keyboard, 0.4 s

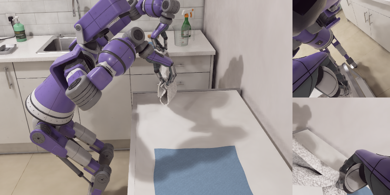R 59 484 1115, 7 100 -1, 100 -7 2, 6, tips 15 42 124, 21 64 126, 4 61 125, -13 57 122. L 71 469 1507, 30 95 1, 95 -30 1, 2, tips 16 -32 126, 23 -47 125, 5 -50 127, -13 -47 122. Camera 712, -1 45 89, 100 3 0

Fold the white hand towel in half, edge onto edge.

R> d36 f57 w1 k1 l3 x5 thumb 0 -1 1 ring 0 -1 0 L> d39 f49 l2 x2 thumb 1 1 0
